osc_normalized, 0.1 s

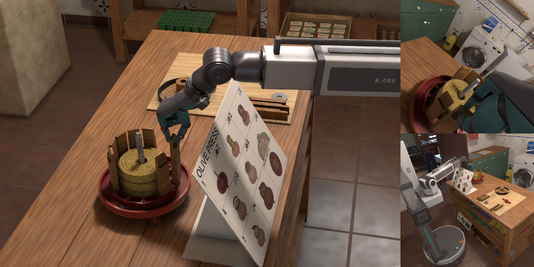R 714 182 204, 0 5 -100, 100 2 0, 0, tips 16 40 121, 16 60 122, 7 33 70, -8 29 65, -17 31 57. Base. Camera 286 1400 1137, 23 -78 -58, -97 -25 -5

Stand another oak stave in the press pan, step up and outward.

[0.000, 0.000, 0.000, 0.000, 0.000, 0.000, 1.00, -0.001, 0.008, -0.003, 0.001, 0.008, -0.001, 0.000, 0.000, 0.000, 0.000, 0.000, 0.000, 0.000, 0.000, 0.000, 0.000, 0.000, 0.000]
